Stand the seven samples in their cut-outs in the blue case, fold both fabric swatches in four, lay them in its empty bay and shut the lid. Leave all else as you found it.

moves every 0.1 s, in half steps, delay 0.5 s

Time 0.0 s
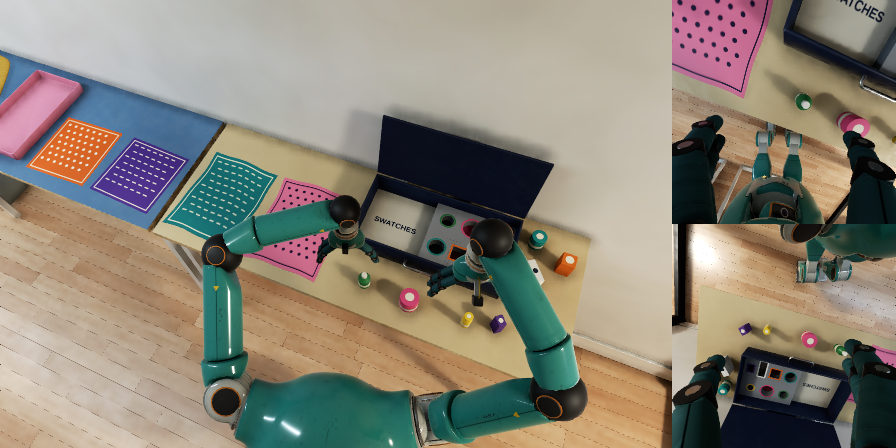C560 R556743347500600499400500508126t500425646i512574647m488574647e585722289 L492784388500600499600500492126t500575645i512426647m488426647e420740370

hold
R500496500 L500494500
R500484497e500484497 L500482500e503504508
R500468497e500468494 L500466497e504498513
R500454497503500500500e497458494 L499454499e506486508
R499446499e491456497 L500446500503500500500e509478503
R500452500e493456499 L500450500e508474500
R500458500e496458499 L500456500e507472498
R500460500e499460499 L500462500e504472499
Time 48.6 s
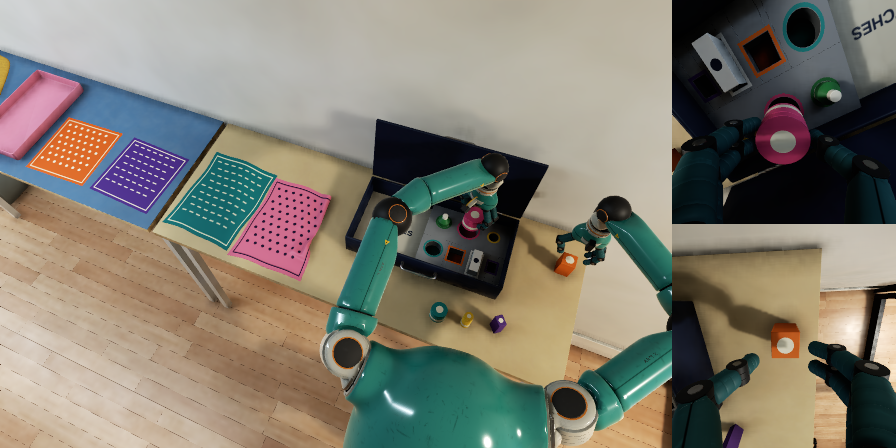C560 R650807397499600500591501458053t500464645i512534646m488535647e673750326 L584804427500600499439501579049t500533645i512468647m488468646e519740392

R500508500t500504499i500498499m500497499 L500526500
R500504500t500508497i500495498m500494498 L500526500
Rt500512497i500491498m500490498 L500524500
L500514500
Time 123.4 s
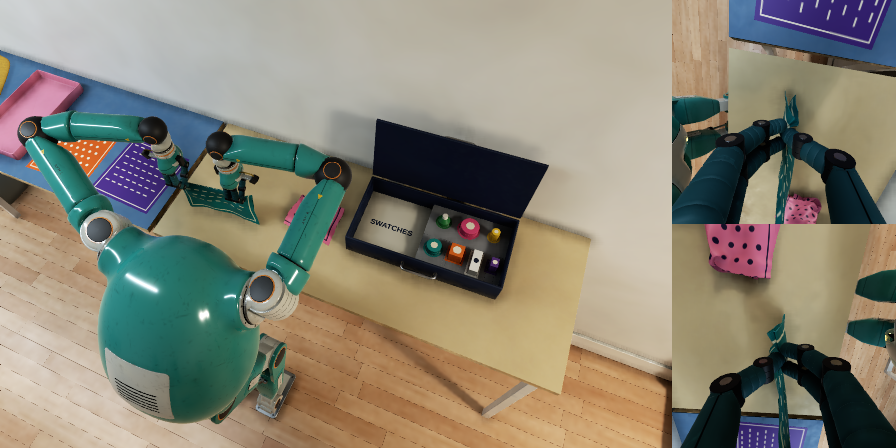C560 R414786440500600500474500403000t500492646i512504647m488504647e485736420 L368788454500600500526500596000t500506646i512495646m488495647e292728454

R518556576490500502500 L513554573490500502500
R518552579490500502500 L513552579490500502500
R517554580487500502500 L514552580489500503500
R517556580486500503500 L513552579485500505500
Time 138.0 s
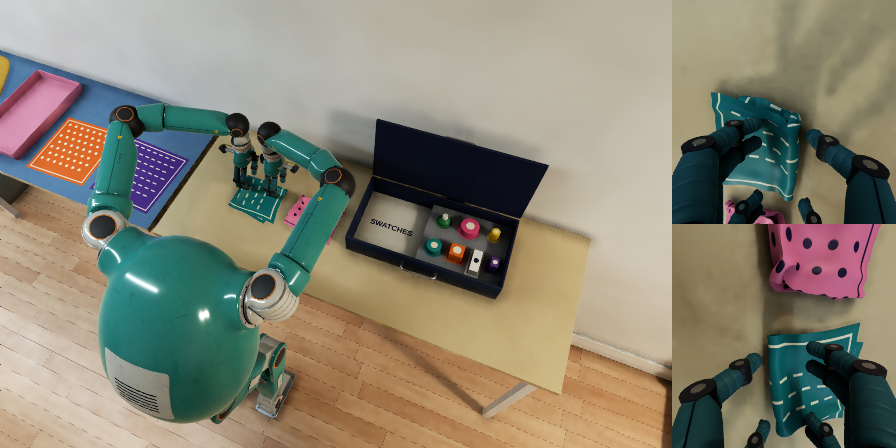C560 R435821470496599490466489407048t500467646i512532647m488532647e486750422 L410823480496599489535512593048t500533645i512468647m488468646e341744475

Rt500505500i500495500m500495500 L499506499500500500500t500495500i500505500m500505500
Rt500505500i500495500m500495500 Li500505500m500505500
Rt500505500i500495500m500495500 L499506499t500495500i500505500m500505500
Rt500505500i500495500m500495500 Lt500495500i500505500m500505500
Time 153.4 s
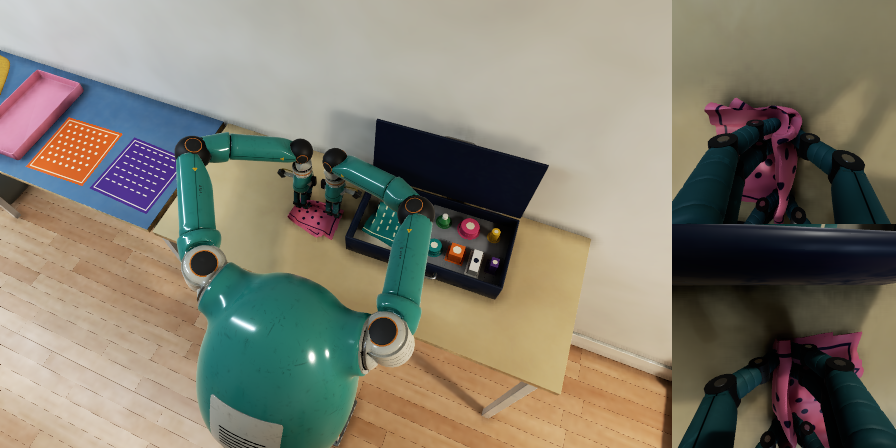C560 R482825450496599490466489407001t500487646i512506647m488505647e535756403 L457827460496599490535511593004t500513646i512490647m488492648e390745448

Lt500476487i500519490m500520490
Li500519491m500519491
Li500518491
hold
R500500497 L496498499
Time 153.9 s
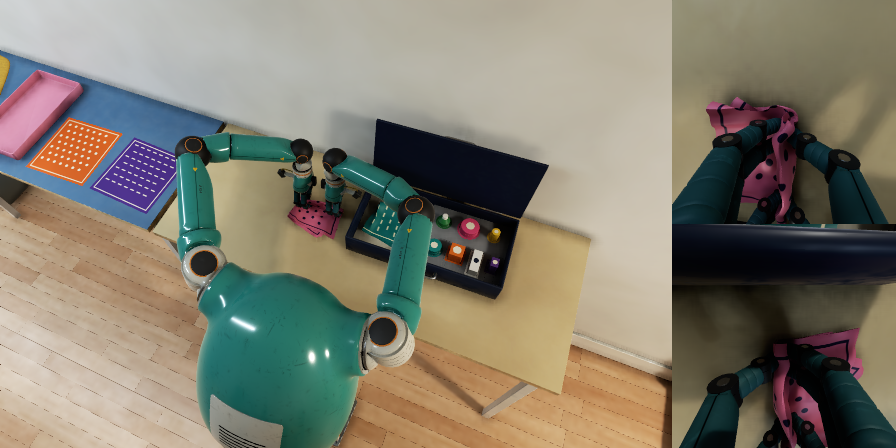C560 R482825450496599490466489407000t500489646i512504647m488503647e535756403 L457827460496599490535511593002t500510646i512491648m488492647e390745448

R497474486501500499500 L493472487503500500500
R494444475504500499500e517452491 L490442476504500499500
R489416465508500497500 L487416465507500496500t500478488
R486406456508500497500 L485404458508500497500
R484402454508500497500 L482404455508500497500
R484402454507502496500 L484404456507500498500e467450471
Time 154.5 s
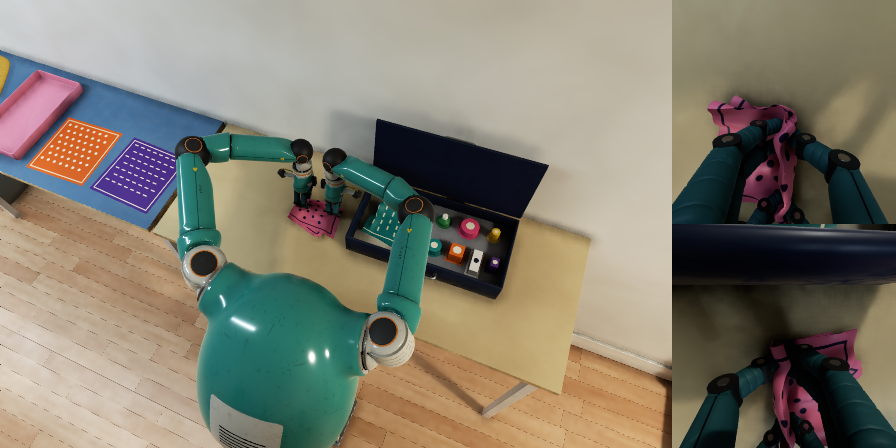C560 R482825450496599490466489407000t500490646i512503646m488503647e535755403 L457827459496599490535511593000t500510646i512492647m488493647e390745448

R485400458506502497500 L485400461504502499500
R491400463501504499500 L489398468503502500500
R505402469500504500500 L505400472500504500500
R525412468497504500500 L525412471499504501500
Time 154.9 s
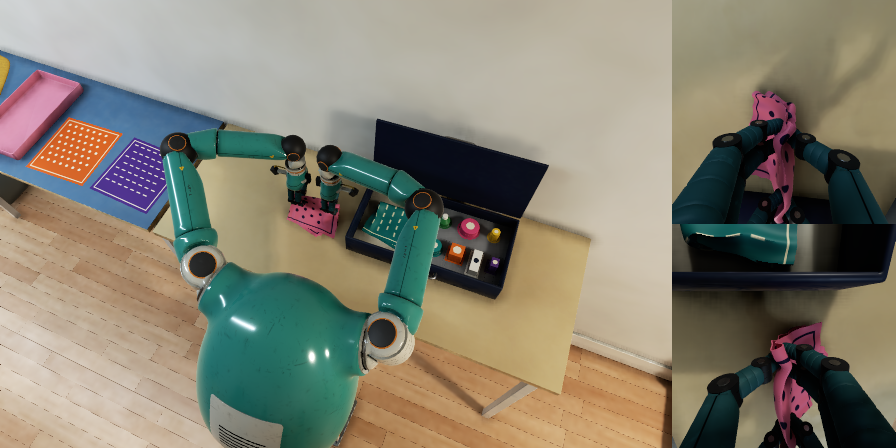C560 R479809443498600495466495406000t500490646i512503646m488503647e539743401 L454810453498600495535505594000t500509646i512493647m488493647e383736444

R556442468 L556442471e555464503
R581472467 L580472469
R594492469500500500500 L594492469
R596498470 L597498468
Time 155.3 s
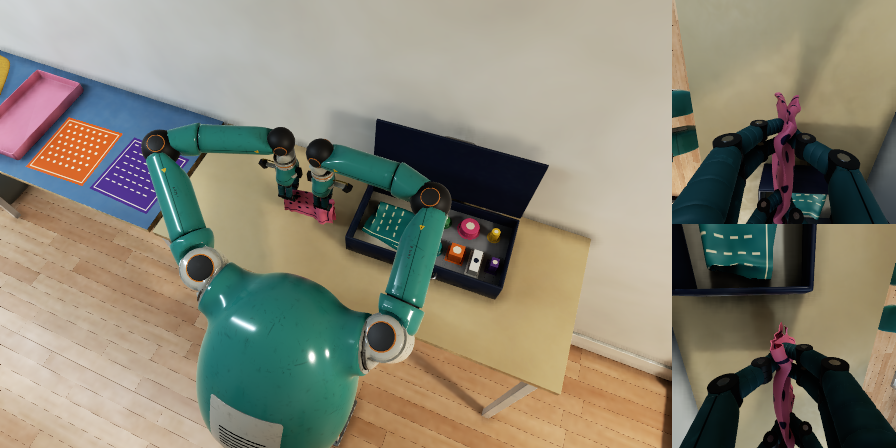C560 R476787434500600500464500407000t500490646i512503646m488503647e541730396 L451788444500600500536500593000t500510646i512493647m488493647e377726438

R596500470 L596500470
R594500469e571504438 L596502470e595488497
R596502470 L597502471e595492491
R596502470 L597502471e594496486
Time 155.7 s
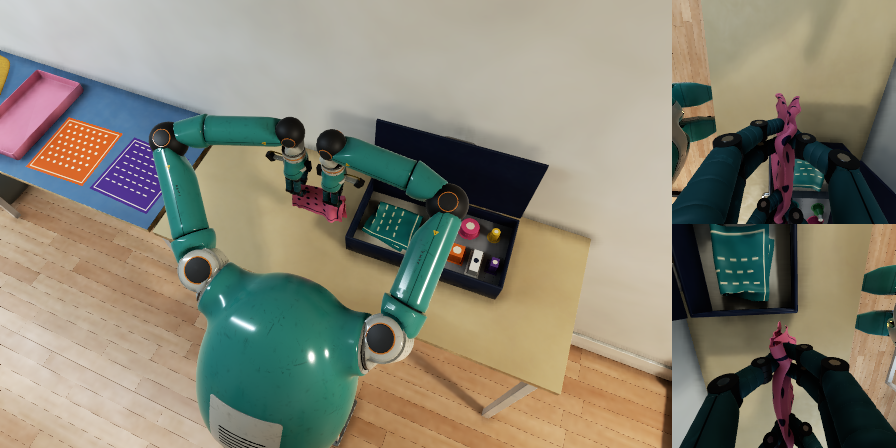C560 R487774427500600500463500407000t500490646i512503646m488503647e550723389 L462775438499600500537501593000t500510646i512493647m488493647e387719438

R594506471 L596508473e593502481
R586516474 L589518474
R566548483 L566550483
R541576495 L542580496
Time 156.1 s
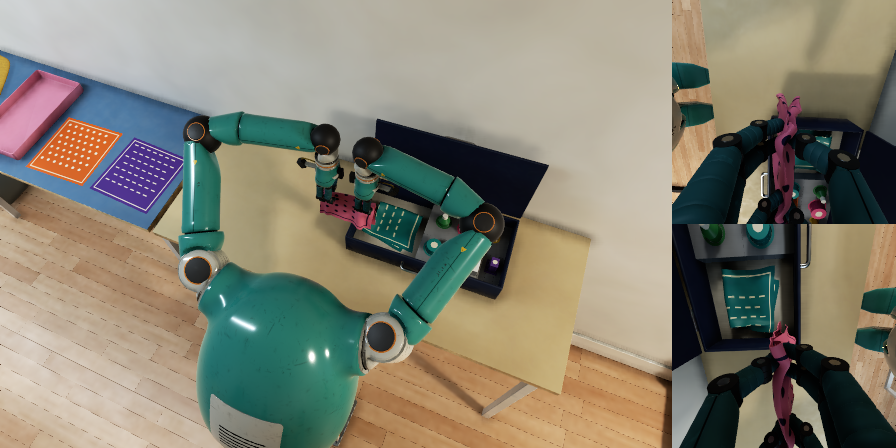C560 R508773420500600500463500407000t500490646i512503646m488503647e567725376 L483774431499600499537501593000t500510646i512493647m488493647e409717439

R520592508 L523596511
R512594520e507534510 L513598521
R513590535e499530521 L513594535
R519582549 L518584551
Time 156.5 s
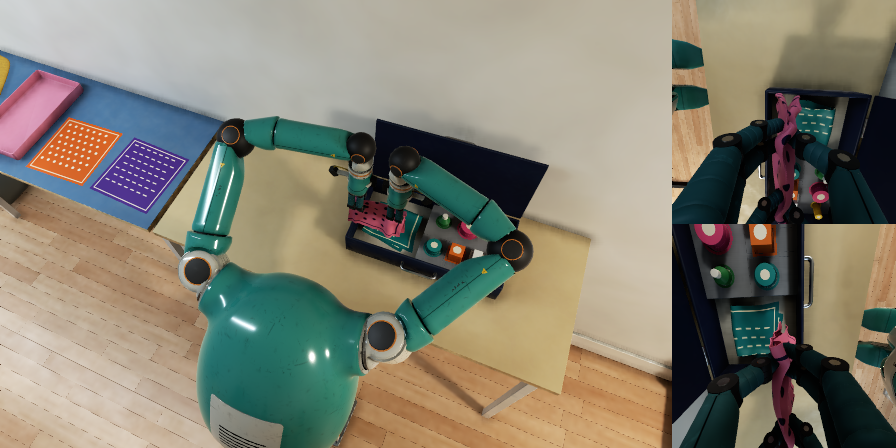C560 R528775413499600500463500407000t500490646i512503646m488503647e580728361 L503776424499600499537501593000t500509646i512493647m488493647e429717435

R524576559 L524578559
R525566563 L524568562
R522554555 L522556555
R518542545 L518544548
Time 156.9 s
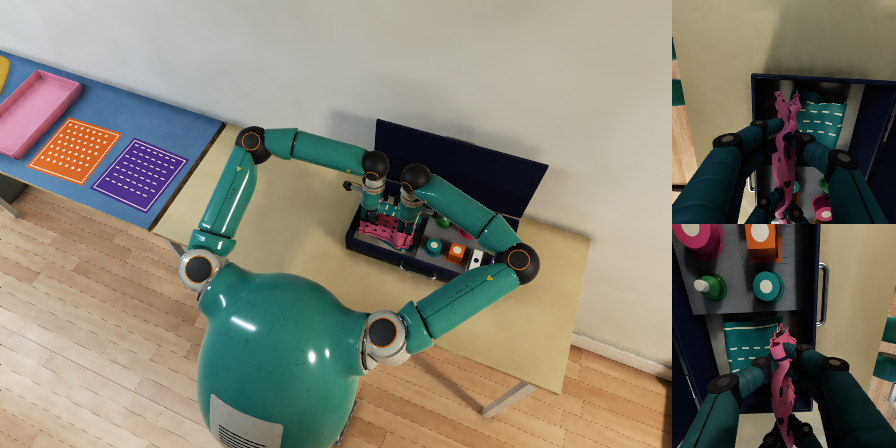C560 R534794415500600500463500407000t500490646i512503646m488503647e584736359 L510794425499600499537501593000t500509646i512493647m488493647e437726437

R515534539 L515536539
R513528535t500522488i500485492m500483491 L512528534i500517492m500517491
R507518521t500513493i500494496m500493495 L507518521t500488493i500508495m500509495
R503510506t500497498i500510499m500509499 L503510506t500504498i500494499m500494499
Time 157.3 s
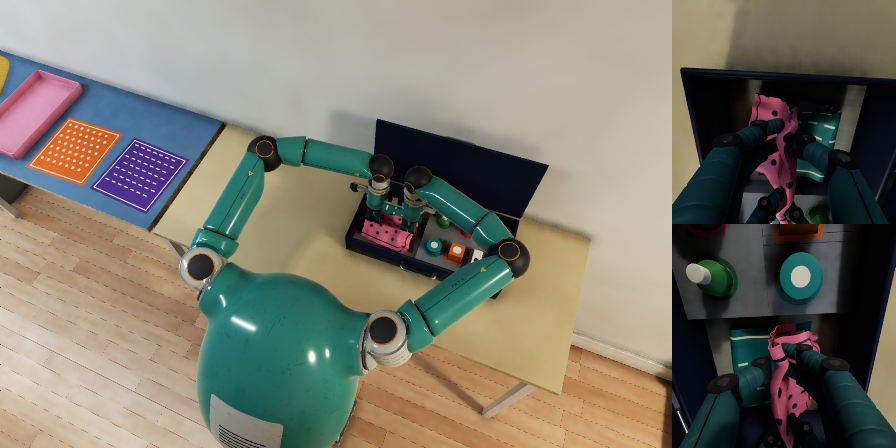C560 R539812428499600499463499407000t500490646i512503646m488503647e581746368 L515813438499600499537501593000t500509646i512493647m488493647e442740439

Rt500487499i500519500m500519499 L500504500t500514500i500485500m500485500
Rt500485500i500520500m500520500 Lt500516501i500484501m500483500
Rt500487501 Lt500513501
R499492501t500495501i500507501m500507501 L500494500t500505500i500494500m500494500
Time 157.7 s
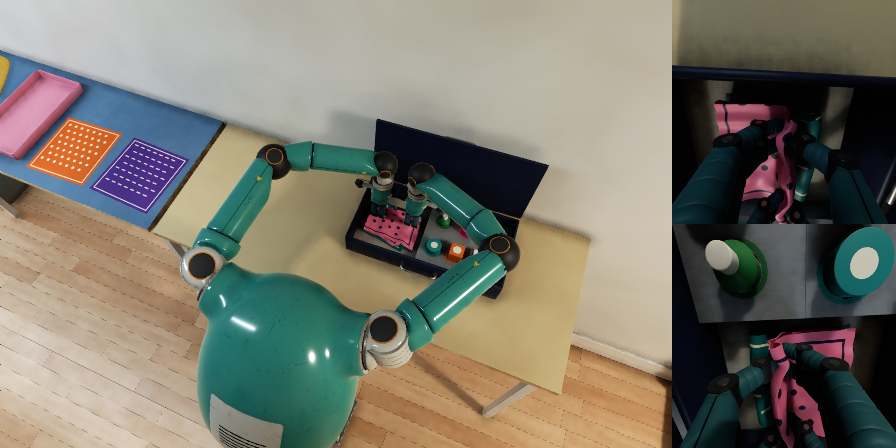C560 R542818436499600500463499407000t500490646i512503646m488503647e579749372 L518820446499600499537501593000t500509646i512493647m488493647e445745439

R499464501i500502500 L500468500t500501500i500499500
R501434499 L500440500
R503410494i500499500 L500416497
R508404483t500495500i500505500m500505500 L500406494
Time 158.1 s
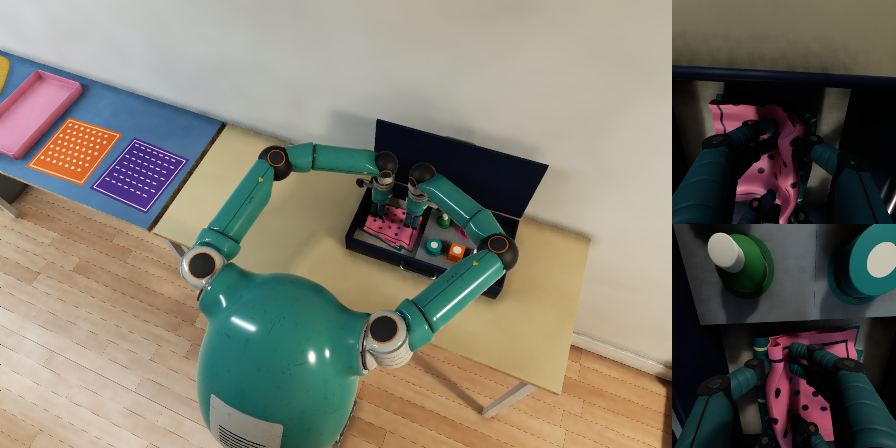C560 R543820436500600500463500407019t500481645i512517646m488516646e579750372 L518821447499600500538501593020t500519645i512482646m488483646e446746439

R520416459t500486500i500513501m500513500e516456457 L496400490501500499500
R536436434t500486500i500514500m500514500 L493402482506500497500
R544458417 L491404472508500497500
R548476407 L488408466511500497500
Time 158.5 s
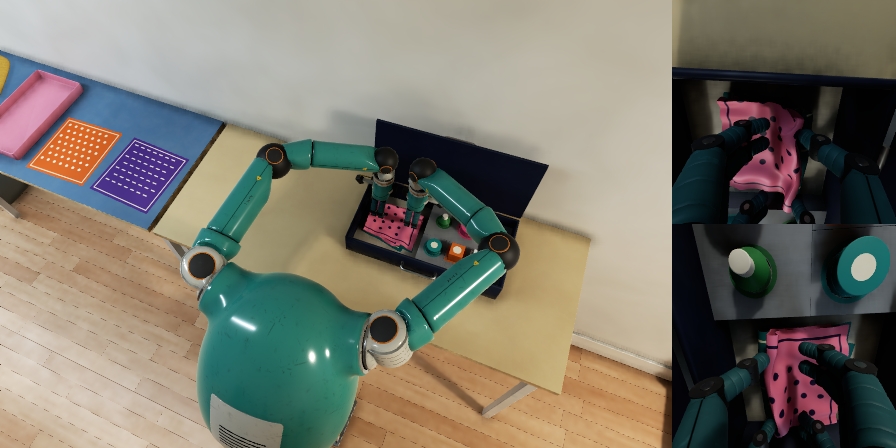C560 R543812436500600500463500407031t500476646i512524646m488524647e579747371 L518814447499600500537500593031t500525645i512477647m488477646e445743438

R549482406 L488406469513500496500
R551484407 L491404478514500494500e481438473
R551484407 L499406499518500493500
R551484407 L507408518521500493500
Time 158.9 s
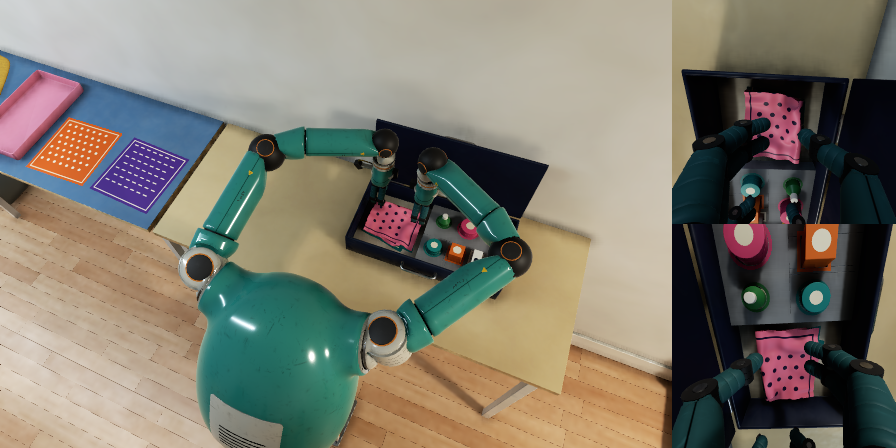C560 R547794428500600501463500407050t500466646i512533647m488533647e583738362 L517793445501600502537498593030t500524645i512477647m488477646e442731436

R548482407 L518414539522500491500
R549484406 L522422552525500491500
R551484407 L522426558525500491500
R548484410 L524428559525500491500
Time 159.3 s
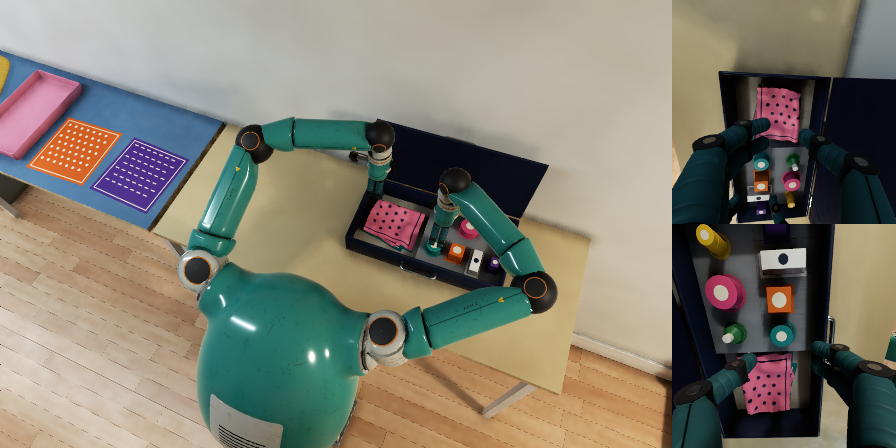C560 R557789407500600501463501407059t500461646i512538646m488538647e590736340 L515772439505599511537488592030t500524645i512477647m488477646e437717432

R542486419 L527442567527500490500
R536488434 L530458573527500490500
R519494466 L528480569524500490500
R505498491 L522496552518500493500
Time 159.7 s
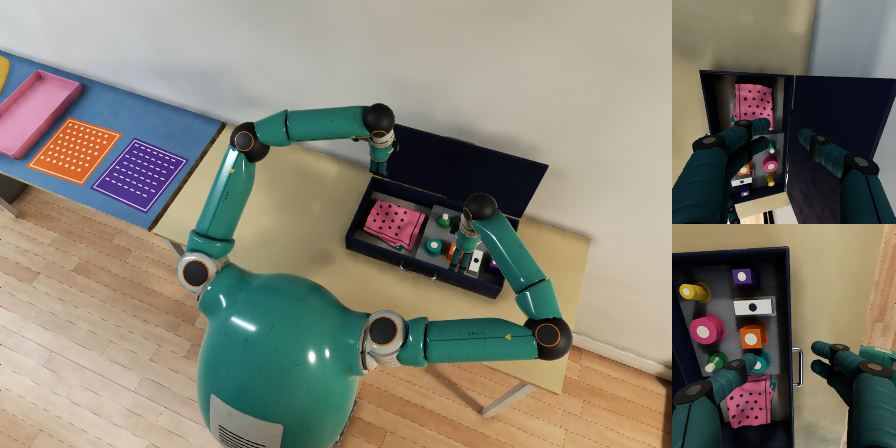C560 R568786387500600501463501407059t500461646i512538646m488538647e591736316 L519753447511595528536470588030t500524645i512477647m488477646e438710426

L512502528511500497500
L504500510
hold
hold
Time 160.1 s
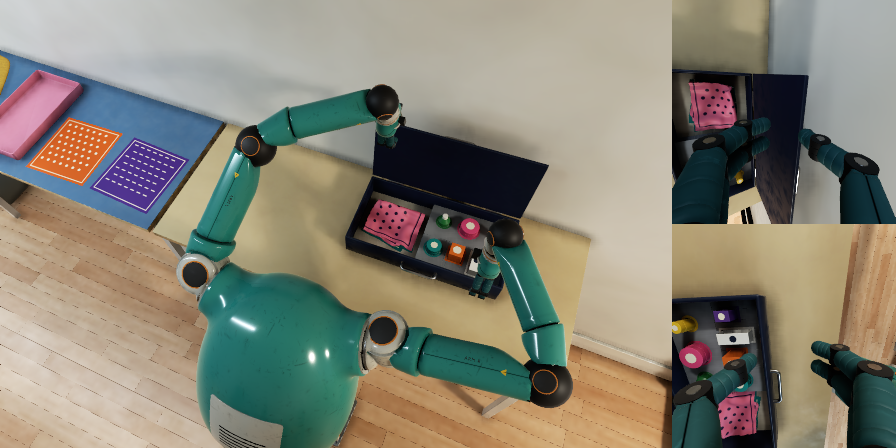C560 R577783369500600501463500407059t500461646i512538646m488538647e585736295 L525740462518587545533451581030t500524645i512477647m488477646e443708422

L502524507
L505548515
L506560517
L504560510
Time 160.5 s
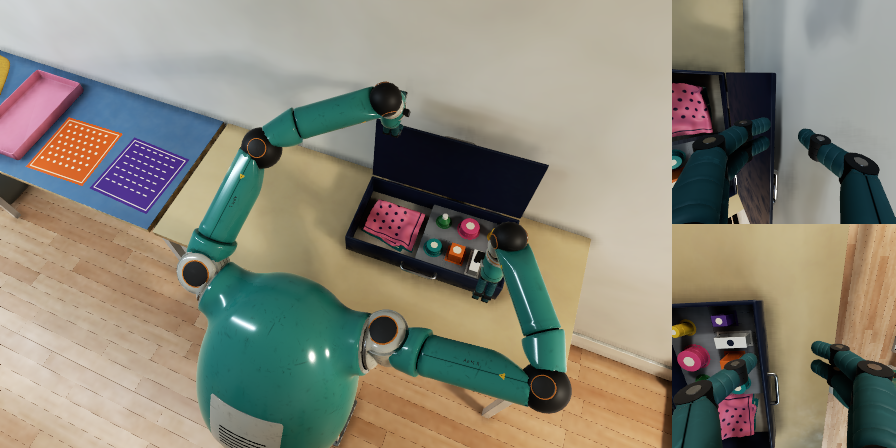C560 R578782368500600500463500407059t500461646i512538646m488538647e585736294 L528739469521582553531443576030t500524645i512477647m488477646e445710422

L498554493501500499500
L490548476e472494512
Re503506500 L479530449503500497500
L470516424506500497500t500499500
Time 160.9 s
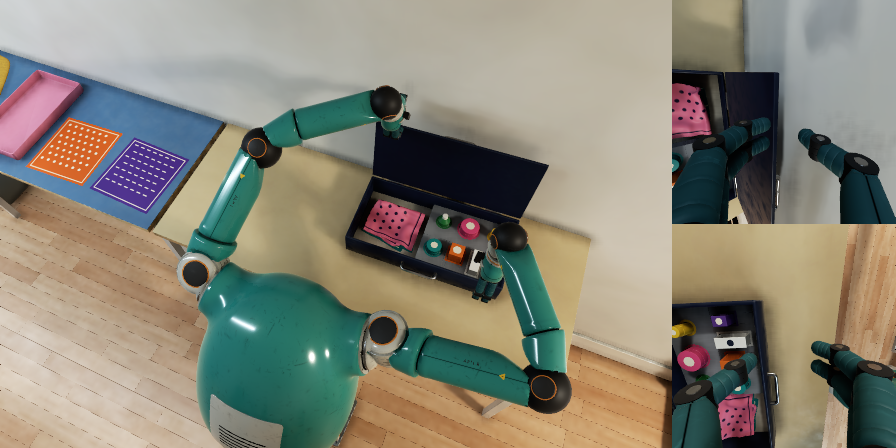C560 R578782368500600500463500407059t500461646i512538646m488538647e585736294 L528746471521582553531443576030t500524645i512477647m488477646e444713425

L467516416507500498500
L466520417507500498500
L467530421506500497500t500499500
L469538423506500497500e487498504
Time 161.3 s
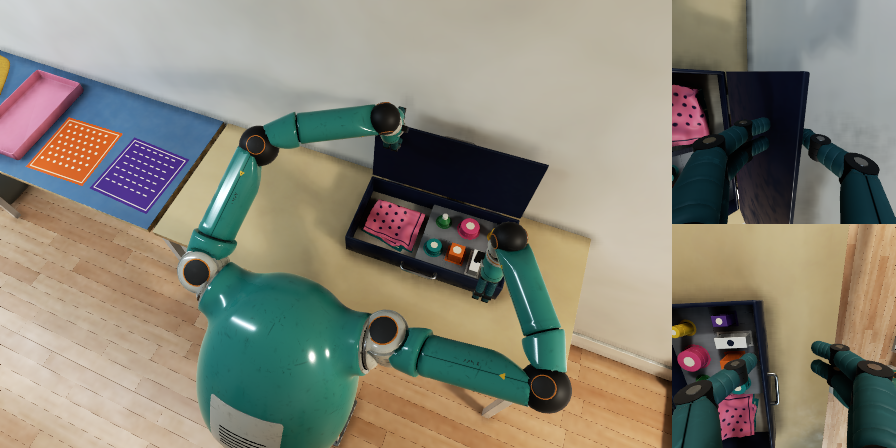C560 R578782368500600500463500407059t500461646i512538646m488538647e585736294 L528756470521582554531442575031t500525646i512477647m488477646e441714427

L472544426507500498500e499508507
L472552431507500498500e508504500
L475560437504500499500e517502494
L478564440504500499500
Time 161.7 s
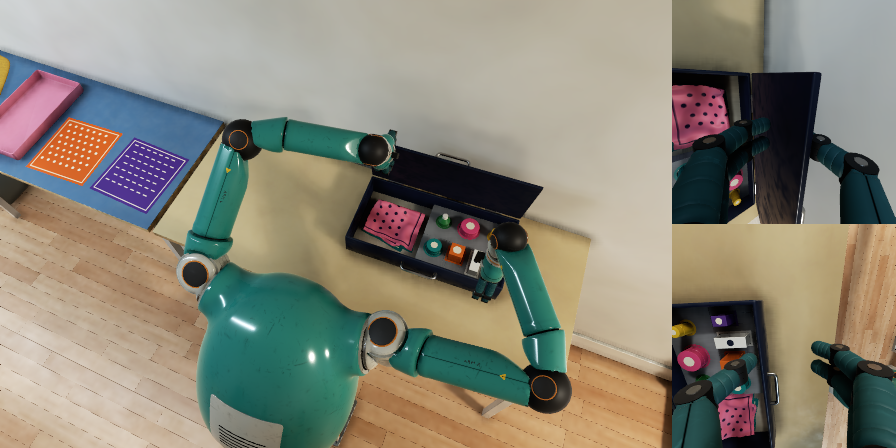C560 R578782368500600500463500407059t500461646i512538646m488538647e585737295 L521760453523578558530437572030t500524646i512477647m488477646e433707427

L479570447506500497500m500501500
L481574454507500498500
L484574462507500498500
L488570469506500497500e545524491
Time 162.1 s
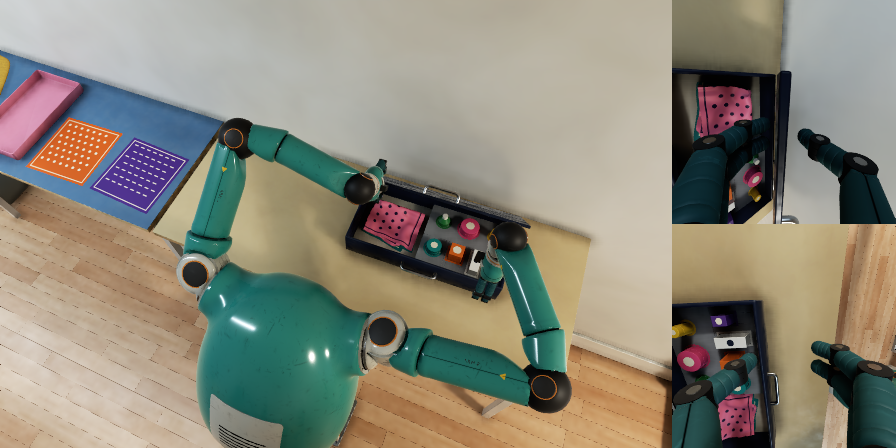C560 R578782368500600500463500407059t500461646i512538646m488538647e585737295 L514770437525574562528433569030t500524646i512477647m488476647e432707427

L494560480m500502500
L497546489
L497534492i500502499
L494526489
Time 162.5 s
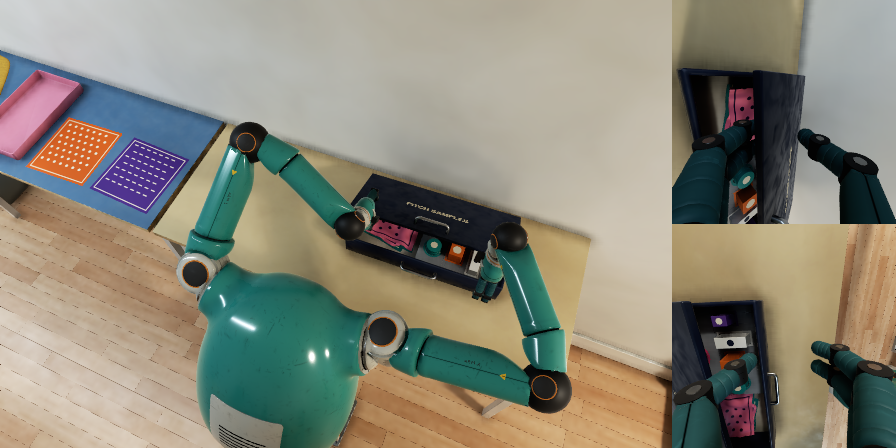C560 R578782368500600500463500407059t500461646i512538646m488538647e585737295 L509785425527570566527429565030t500524646i512476647m488476647e439710425

L493518482m500502499
L493512479
L493508479
L491508480
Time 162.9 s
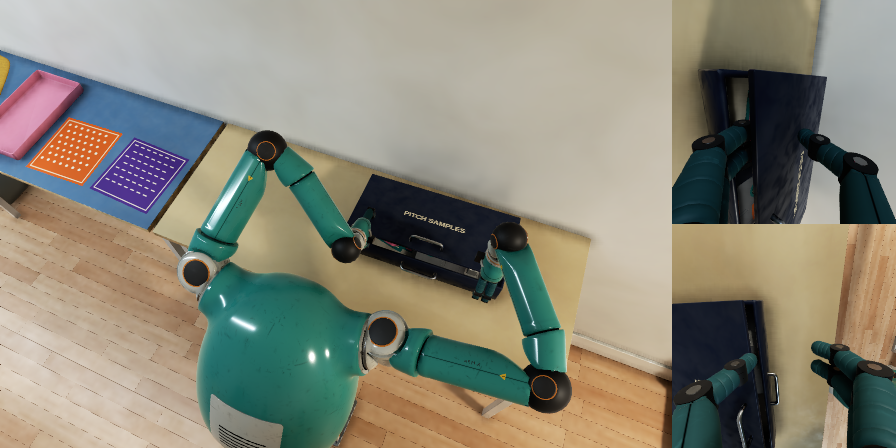C560 R578782368500600500463500407059t500461646i512538646m488538647e585737295 L508798420528568568526427563030t500524646i512476647m488476647e448715424

L490508479e512496487
L491504478t500504500i500497500m500497500e512496487
L492494476497500503500t500513500i500487500m500487500e504494493
L491480478492500503500t500515500i500483500m500483500e489484497
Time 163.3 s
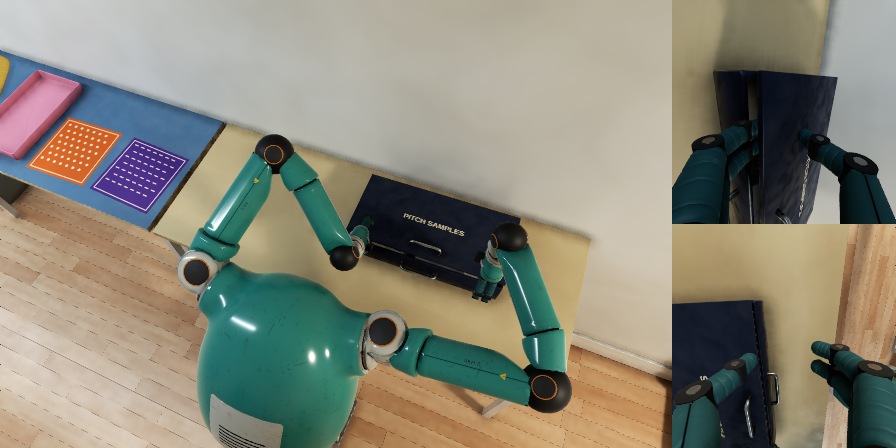C560 R578782368500600500463500407059t500461646i512538646m488538647e585737295 L506802417528568568526427563030t500524646i512477646m488477647e451718424

R500500500 L493452482482500507500i500487500m500487500
L493426487473500510500i500494500
L496422490472500512500m500498500
L498434493476500510500
